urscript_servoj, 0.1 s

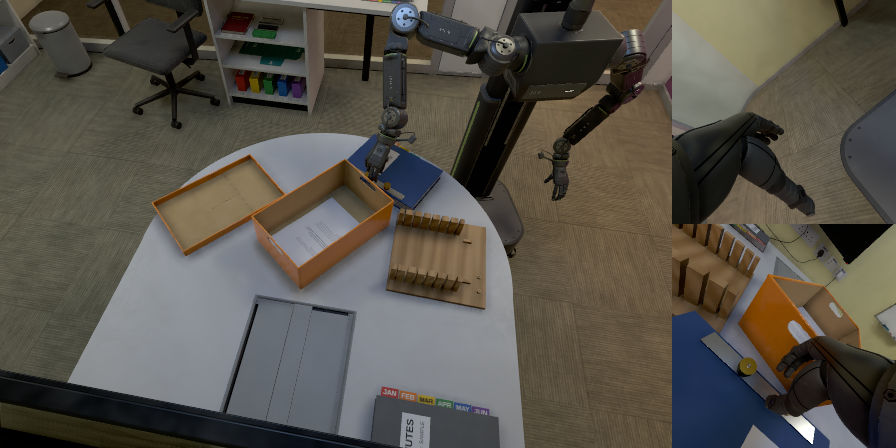R joints 64 120 -108 117 30 -26 80, 244 -583 836, 0 -1 -100, 78 -63 0, 33, tips 13 17 105, 20 62 106, 5 62 105, -8 34 55, -18 33 50. L joints -26 42 -60 82 -69 -41 124, 106 244 502, 0 0 -100, -100 0 0, 81, tips 13 10 103, 18 -89 104, 3 -90 105, -11 -90 102, -24 -88 86. Torso joints 701. Base. Camera 1180 -835 1914, -57 7 -82, 10 100 1
servoj([1.1109, 2.0995, -1.8804, 2.0339, 0.5218, -0.4556, 1.3960]) # right
rq_move(152) # right
set_thumb([0.013, 0.017, 0.105]) # right
set_index([0.020, 0.062, 0.106]) # right
set_middle([0.005, 0.062, 0.105]) # right
set_ring([-0.008, 0.034, 0.055]) # right
set_little([-0.018, 0.033, 0.050]) # right
servoj([-0.4568, 0.7305, -1.0430, 1.4373, -1.2069, -0.7230, 2.1686]) # left
rq_move(0) # left
set_thumb([0.013, 0.010, 0.103]) # left
set_index([0.018, -0.089, 0.104]) # left
set_middle([0.003, -0.090, 0.105]) # left
set_ring([-0.011, -0.090, 0.102]) # left
set_little([-0.024, -0.088, 0.086]) # left
set_torso([0.701])
set_base([0.000, 0.000, 0.0000])

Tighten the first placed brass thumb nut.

servoj([0.9649, 2.0786, -1.8049, 1.9843, 0.5575, -0.2279, 1.2380]) # right
set_index([0.020, 0.063, 0.105]) # right
set_middle([0.005, 0.062, 0.106]) # right
set_ring([-0.008, 0.034, 0.054]) # right
set_base([0.000, 0.000, -0.0002])
